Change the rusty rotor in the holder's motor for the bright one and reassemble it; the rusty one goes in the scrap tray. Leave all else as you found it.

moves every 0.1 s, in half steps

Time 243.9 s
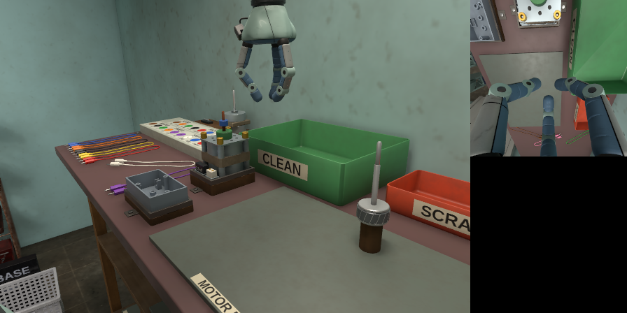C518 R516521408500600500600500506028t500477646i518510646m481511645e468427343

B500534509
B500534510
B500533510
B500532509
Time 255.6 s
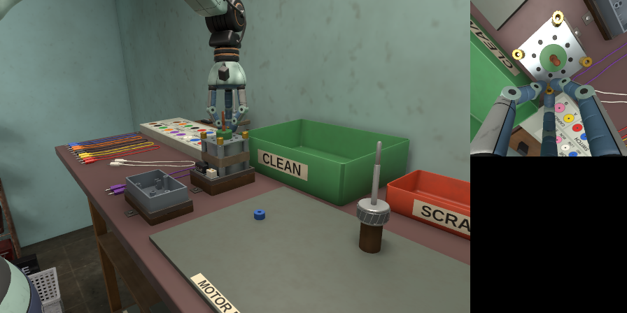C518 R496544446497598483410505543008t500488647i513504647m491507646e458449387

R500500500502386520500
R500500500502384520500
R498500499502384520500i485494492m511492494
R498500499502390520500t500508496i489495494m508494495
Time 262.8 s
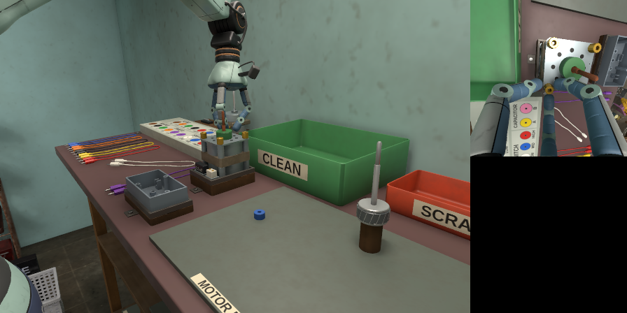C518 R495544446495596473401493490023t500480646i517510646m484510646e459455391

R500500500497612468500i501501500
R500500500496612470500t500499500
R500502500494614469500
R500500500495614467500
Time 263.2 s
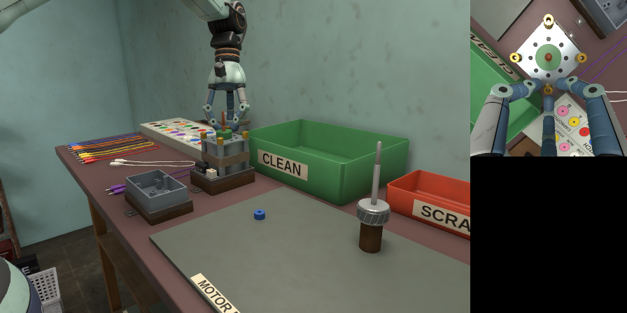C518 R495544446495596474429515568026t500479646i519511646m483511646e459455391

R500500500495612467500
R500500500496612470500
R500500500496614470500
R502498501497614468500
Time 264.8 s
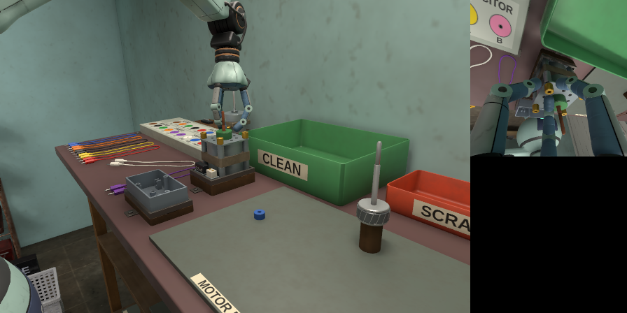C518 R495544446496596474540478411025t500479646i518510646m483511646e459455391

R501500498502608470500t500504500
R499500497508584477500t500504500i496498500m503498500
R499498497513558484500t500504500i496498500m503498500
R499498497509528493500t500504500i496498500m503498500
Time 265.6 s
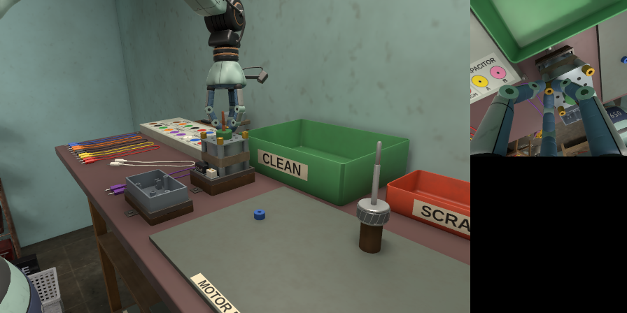C518 R495544446497599483471483406012t500486647i512507647m488507647e458449387

R499500502500450509500t500508497i490495494m509495495
R499500502502410516500i491495495m508495496
R499500502504390521500m508496496
R499500502503384523500t500506497i491493495m510495495
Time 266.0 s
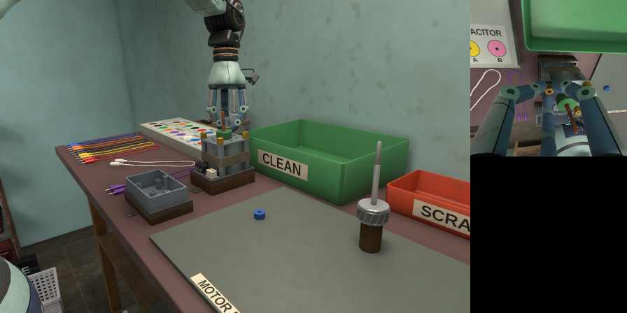C518 R495544446497598483528484405009t500488646i510507646m488506646e458449387

R499500502502384520500t500507496i490491493m512495494
R499500502504384521500t500508496i489491493
R499500502504382521500i490491494m513495493
R497500501504384521500
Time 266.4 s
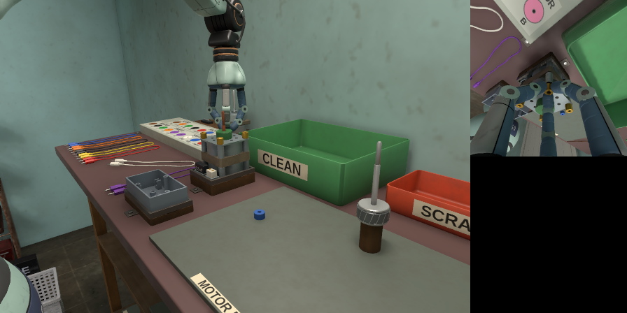C518 R495544446497599483592496460009t500488646i509507646m488506646e458449387

R497500501502384520500i491492495m514496493
R499500502501382522500
R497500501501384522500
R498500499503384523500
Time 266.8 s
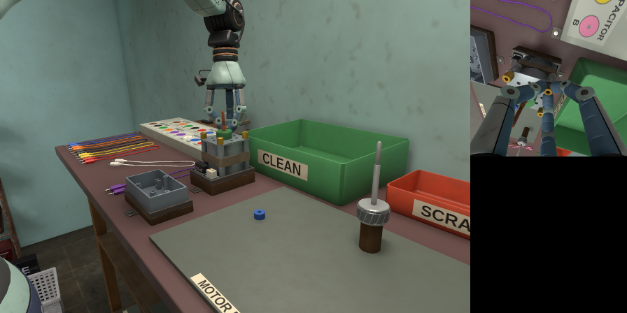C518 R495544446497598483589510545009t500488646i509506646m488506646e458449387

R498500499504384521500
R498500499504384521500
R497500501502384520500
R500500500501384522500
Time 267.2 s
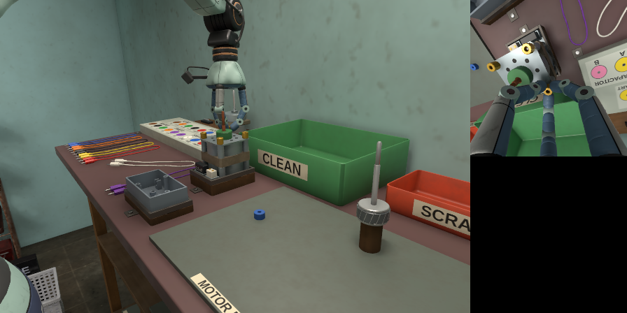C518 R495544446498599483521517596008t500488646i510505646m489506646e457449387

R500500500501384522500t500509495i491495495
R498500499502386520500
R498500499504382521500
R500500500504382521500
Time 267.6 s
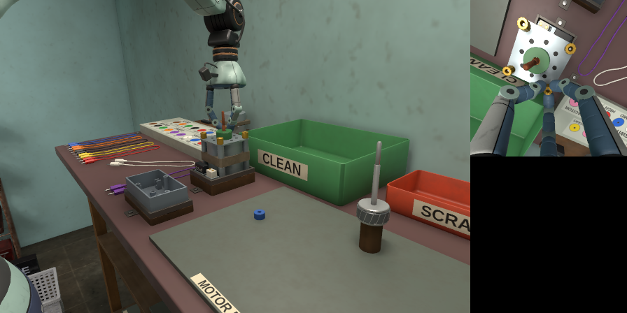C518 R495544446497599483437511577008t500487646i511504646m490506645e458449387

R500500500502384520500i490497495m511496495
R500500500502382520500
R500500500502384520500i488497494m510495495
R500500500502386520500
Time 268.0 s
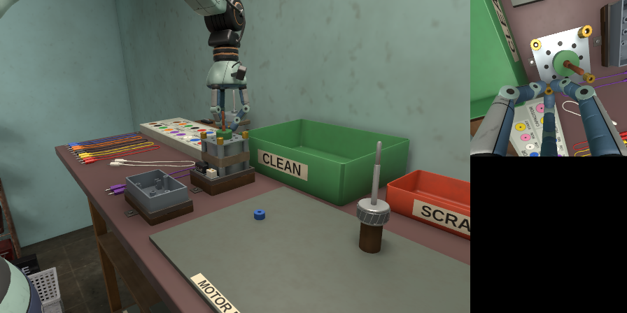C518 R495544446497599483400498502008t500488646i511505647m490507645e458449387

R499500502502384520500
R499500502502390520500t500507497i491497495m507496496
R499500502499410517500t500502499i497499498m503498499
R499500502495450511500t500499500i501500500m499500500
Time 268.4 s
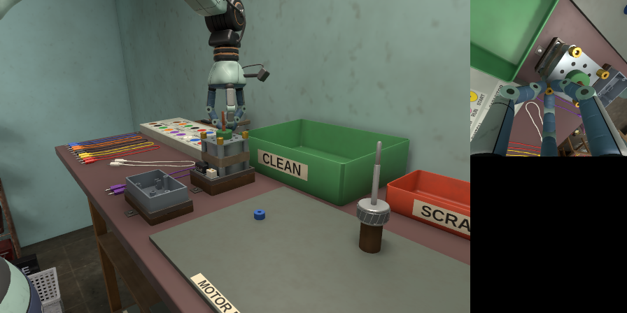C518 R495544446497598482429486431009t500488646i512506647m490507645e458450387

R497500501488518497500t500496500i503501500m498501500
R498502504481582483500t500495500i504502500m496502500
R499502502485608474500t500492500i506505499m493504500
R500500500491614470500t500494501m495502501
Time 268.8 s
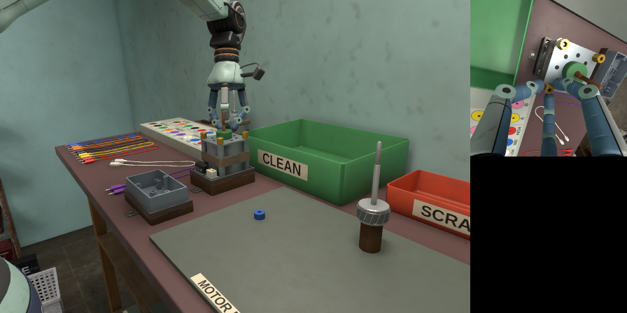C518 R495544446496596474406487469018t500483646i516508647m486509646e458455391

R501498498497614468500i503503500m496501501
R500500500497616468500
R500500500494612469500
R500500500494612469500
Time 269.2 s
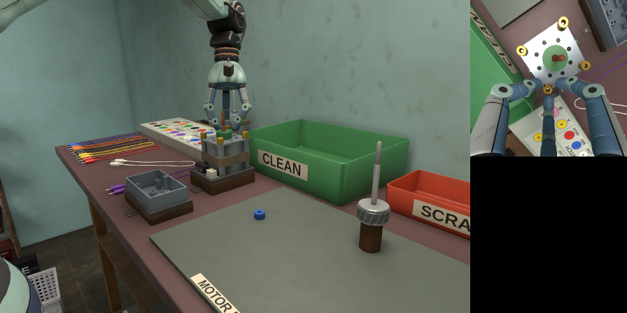C518 R495544446496596474415510551026t500479647i519511647m483510646e458455391

R500500500497614468500
R500500500497614468500
R500500500495614467500
R500502500494614469500
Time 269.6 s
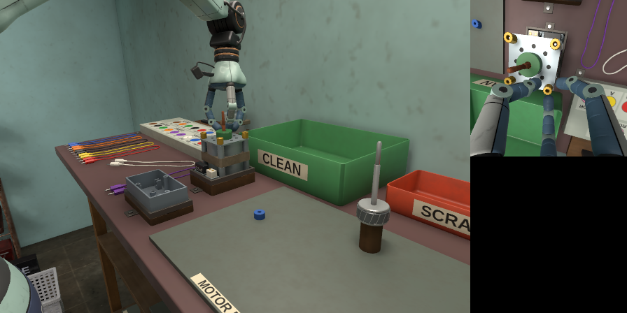C518 R495544446496596474486526596026t500479647i519511647m482510646e458455391

R500500500496612470500
R502500501497614468500
R500500500495614467500
R500500500495612467500
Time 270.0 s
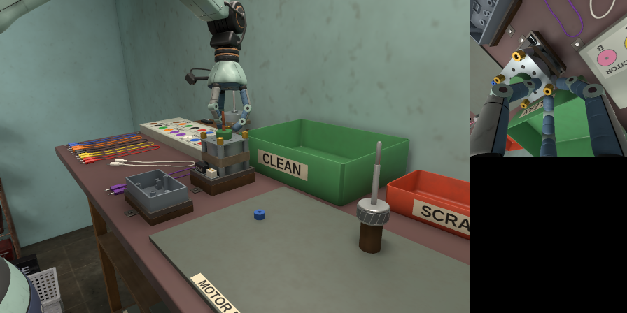C518 R495544446496596473567523571026t500479647i519511647m482510646e459455391

R500500500497614468500
R500500500497616468500
R500500500495614467500
R500500500495612467500
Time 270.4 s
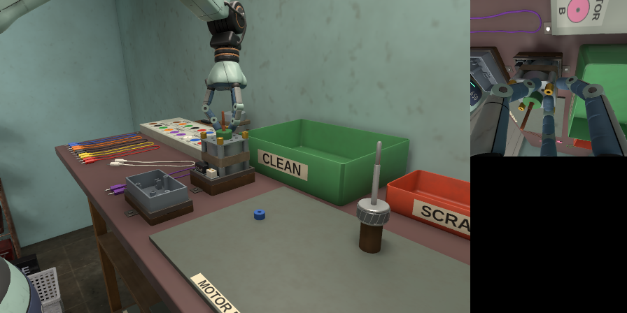C518 R495544446496596473600503495026t500479647i519511647m482510646e458455391

R500500500497616468500
R500498500497614468500
R500500500495612467500
R500500500495614467500t500505500i495497500m504498500
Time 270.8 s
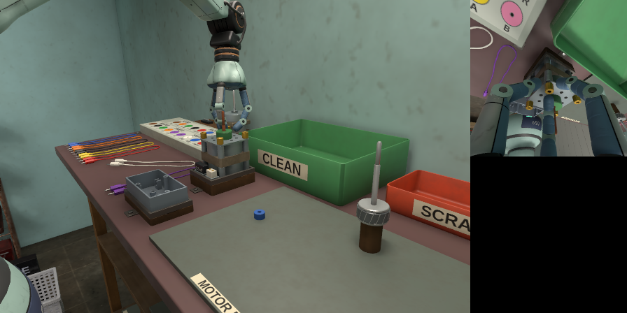C518 R495544446496596473559481421026t500479647i519511647m482510646e458455391

R500500500500612470500
R501500498505612469500t500505500m504498500
R500500496508588477500t500505500i495497500m504497500
R499498497511558485500t500505500i495497500m504497500
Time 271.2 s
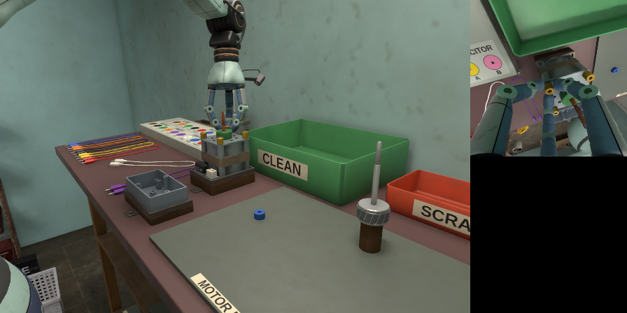C518 R495544446496598479484478404015t500485647i514508647m486508647e458452389

R498498499508528492500t500505500i495497500m504497500
Rt500501500i499500500m505498500
Rt500503498i495498497m503498498
R500502500500500500500t500507496i490495494m507496495
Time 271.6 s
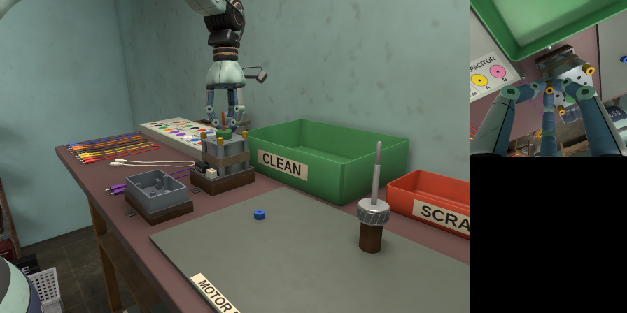C518 R495544446497598482471482406010t500487647i512507647m489506647e458449387

Rt500508496i488494493m508495494
R500500500502492501500i489494494
R500500500502452510500i490494495
R500498500502408516500
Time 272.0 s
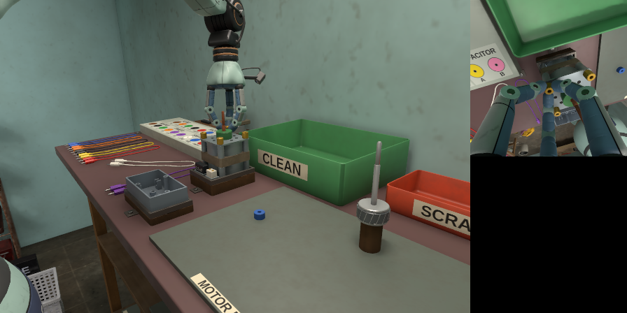C518 R495544446497598483496483402009t500488646i511507647m489506646e458449387

R500498500502386520500i490493495m509496496
R500500500504384521500t500508496i489492494m511495494
R500500500504386521500t500509496i488491493m512494494
R500498500504382521500m513494493
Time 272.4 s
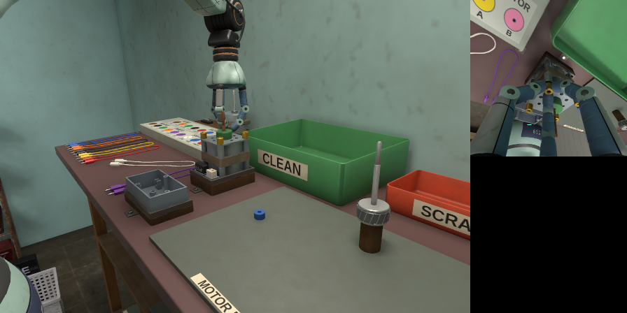C518 R495544446497599483574491433009t500488646i510507647m489506646e458449387

R500498500502384520500
R500500500501384522500t500509495
R500500500501386522500t500510495
R500500500504384521500
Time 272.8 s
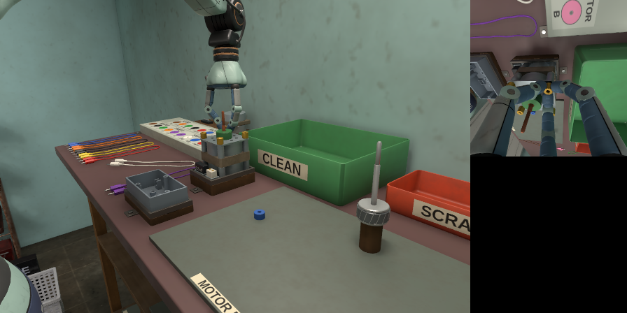C518 R495544446497598483599505513008t500488647i510507646m489505646e458449387

R500498500504382521500
R501498498502382520500i491491494m514495493
R500500500501382522500
R500500500501382522500
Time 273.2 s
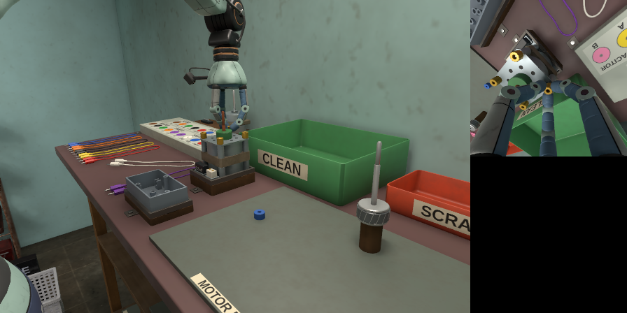C518 R495544446497599483552516584008t500487647i510506646m489505646e458449387

R502500501502386520500
R500500500504384521500
R500500500502384520500
R500500500501382522500
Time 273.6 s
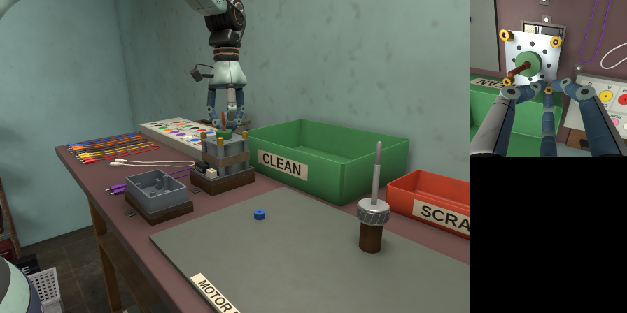C518 R496544446497599483466515593008t500487647i512505647m490505646e458449387

R499500502501384522500i488492493m511496494
R500500500504384521500
R498498499504384521500
R498498499502382520500
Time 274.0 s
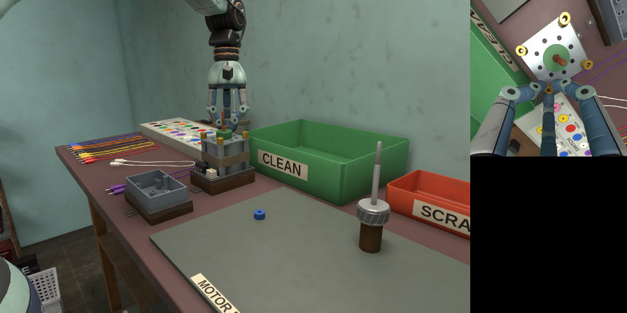C518 R495544446497599483406503534008t500488647i512505647m491505645e458449387

R498500499502382520500
R498500499502384520500
R498498499504384521500
R500498500502390520500t500508496i490493494m507496496
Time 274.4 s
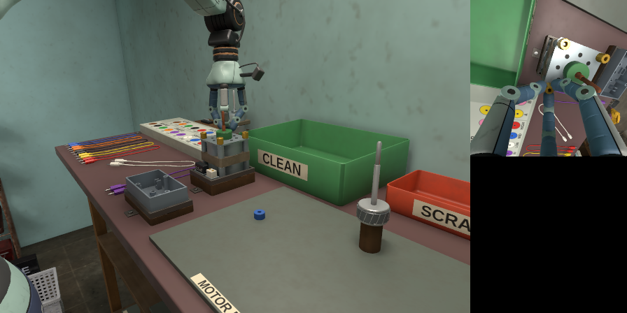C518 R495544446497599483414489451008t500488646i512506647m491506646e458449387

R500500500499414517500t500503499i496498498m502499499
R500500500495450511500t500499500i501500500m499500500
R500498500488518497500t500496500i503501500m498501500
R502500501482580481500t500494500i505502500m496502500
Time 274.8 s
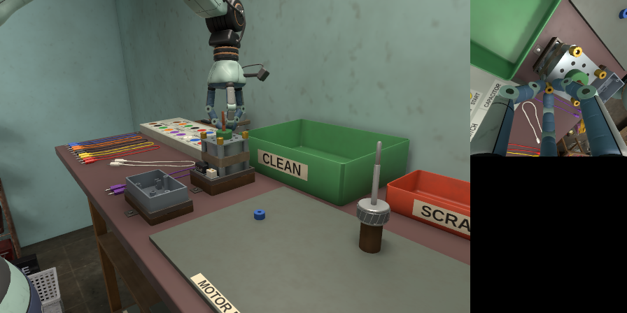C518 R495544446496597477422483440013t500485647i514507647m489506646e458452389

R502500501485610474500t500491500i507504499m493505500
R502500501491616470500t500493500i504504499
R501500498494614469500t500497500m496503501
R500500500497612468500i500501500
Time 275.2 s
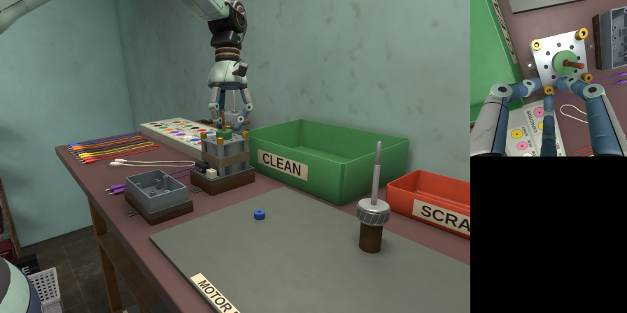C518 R495544446495596473402502522027t500478647i519511646m482511646e459455391

R500500500497612468500
R500500500496612470500
R500500500494614469500
R500500500495612467500t500505500i496498500m505497500
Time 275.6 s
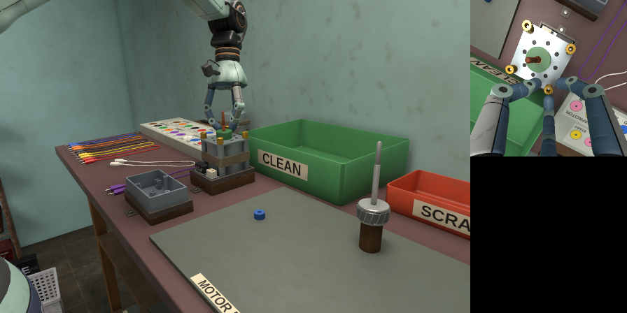C518 R495544446495596473455522586026t500479647i518511647m482511647e459455391

R500500500498612469500
R501500498504608471500t500505500i496497500m505497500
R500500496510588478500t500505500i496497500m505497500
R499498497513558486500t500505500i496497500m505497500
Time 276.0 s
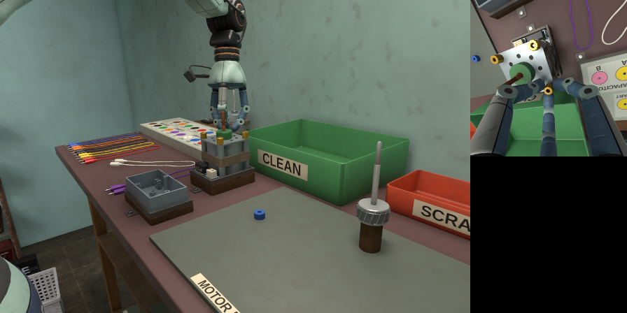C518 R495544446496598480526520595014t500485647i514508647m488507647e458452388

R498498499508530492500t500505500i495498500m505497500
Rt500500499i495498500m501499499
Rt500503498i497498498m505497497
Rt500507496i493496495m509494494
